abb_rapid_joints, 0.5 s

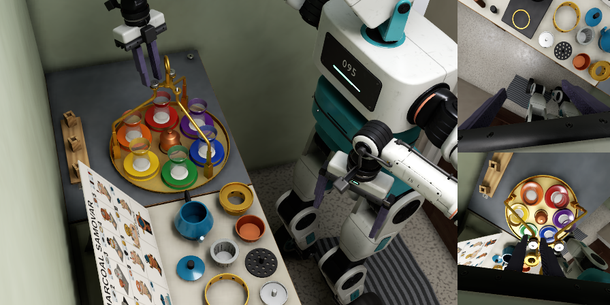R joints 120 56 -117 79 120 -90 95, 493 -346 279, -6 23 -97, -97 -25 0, 28. L joints 106 66 -87 136 108 -97 97, 300 240 258, 0 0 -100, 43 -90 0, 128. Torso joints 387. Base. Camera 957 722 1352, -36 -53 -76, -86 51 5
T_ROB_R: MoveAbsJ [119.6,55.8,-116.8,78.9,119.9,-90.2,95.4], vmax, fine, tool0;
T_ROB_R: g_MoveTo 27.8;
T_ROB_L: MoveAbsJ [106.4,65.9,-87.3,136.3,107.5,-97.3,97.4], vmax, fine, tool0;
T_ROB_L: g_MoveTo 128.0;
Set_torso [387.2];
Set_base [0.0,0.0,0.0];

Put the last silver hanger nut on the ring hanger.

T_ROB_R: MoveAbsJ [125.3,68.1,-122.3,89.6,111.3,-90.1,96.4], vmax, fine, tool0;
T_ROB_L: MoveAbsJ [106.5,65.8,-87.2,136.2,107.7,-97.4,97.4], vmax, fine, tool0;
Set_torso [386.0];
Set_base [0.0,0.1,0.0];
